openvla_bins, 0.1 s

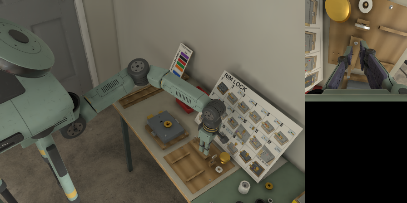R 235 206 1250, 1 70 72, -68 53 -51, 16. Base. Camera 1106, -1 -70 -72

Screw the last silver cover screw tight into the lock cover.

128 129 129 128 128 128 35 128 128 128
